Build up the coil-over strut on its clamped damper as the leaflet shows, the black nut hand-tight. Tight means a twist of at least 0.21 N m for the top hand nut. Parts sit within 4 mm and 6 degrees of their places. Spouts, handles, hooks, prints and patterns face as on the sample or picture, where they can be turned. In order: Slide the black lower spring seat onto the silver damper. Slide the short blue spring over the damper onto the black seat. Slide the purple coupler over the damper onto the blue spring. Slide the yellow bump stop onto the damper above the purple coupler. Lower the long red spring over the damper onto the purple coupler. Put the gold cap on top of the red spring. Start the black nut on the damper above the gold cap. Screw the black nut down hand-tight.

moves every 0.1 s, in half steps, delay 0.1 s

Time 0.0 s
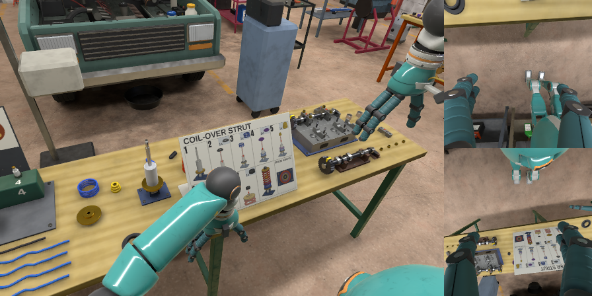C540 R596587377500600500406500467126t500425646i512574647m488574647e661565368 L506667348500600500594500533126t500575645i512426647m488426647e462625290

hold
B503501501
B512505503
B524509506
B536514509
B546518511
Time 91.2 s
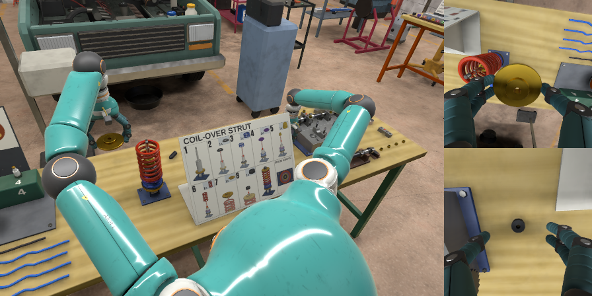C540 R583700502500600500410500457094t500444645i512555646m488555646e615615441 L425637416500600500414500449072t500545646i512456647m488455647e432603344

L585486547500480500500
L578488544500482500500
L559490535502486500500
L539492523502490500500
L519494510
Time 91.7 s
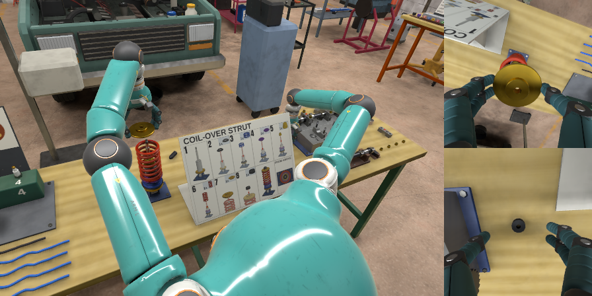C540 R583700502500600500410500457094t500444645i512555646m488555646e615615441 L445634428500600501423501436072t500545646i512456647m488455647e447601356

hold
hold
hold
L498516502498500500500
L498532502498500502500
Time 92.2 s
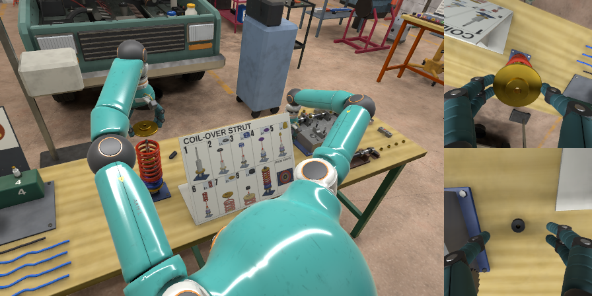C540 R583700502500600500410500457094t500444645i512555646m488555646e615615441 L446635428500600501424501435072t500545646i512456647m488455647e448601357

L498538502
L496532501500500502500
L498528500
L500524500
L500532500
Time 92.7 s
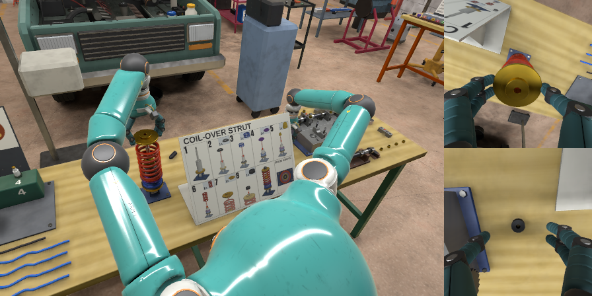C540 R583700502500600500410500457094t500444645i512555646m488555646e615615441 L446644429499600500424499435072t500545646i512456647m488455647e444605356

L500540500
L500534500
L500524500
L500512500
hold
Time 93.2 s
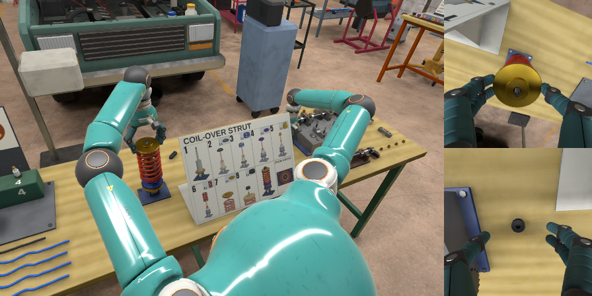C540 R583700502500600500410500457094t500444645i512555646m488555646e615615441 L446652429499600501424499435072t500545646i512455647m488456647e441609355

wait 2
L500502500t500491500i500507500m500507500
Lt500501500i500501500m500500501
Lt500501500i500499500m500499500
Lt500502500i500497500m500498500
Lt500503500i500496500m500496500
Lt500508500i500492500m500492500
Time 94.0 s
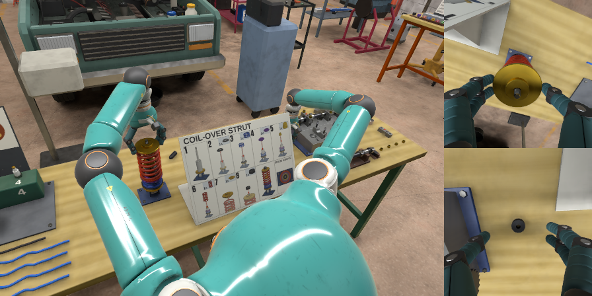C540 R583700502500600500410500457094t500444645i512555646m488555646e615615441 L446652429499600501424499435078t500548646i512453647m488453647e441609355

Li500494500
hold
hold
hold
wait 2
Rt500505500i500495500m500495500 L500476500
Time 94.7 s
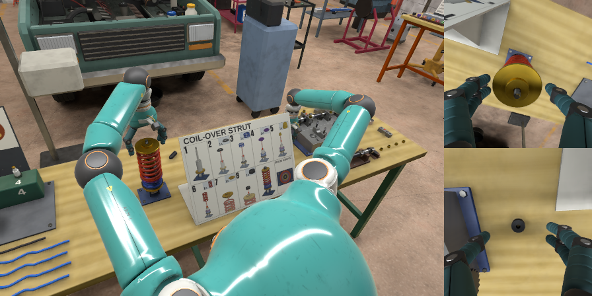C540 R583700502500600500410500457094t500444645i512555646m488555646e615615441 L446652429499600500424499435092t500555646i512447647m488446647e441610355

Rt500513500i500487500m500487500 L502452498
Ri500487500m500487500 L501428494
Ri500487500m500487500 L498420484
Rt500504500i500488500m500488500 L486444455
Rt500504500i500488500m500488500 L474482427e432468428
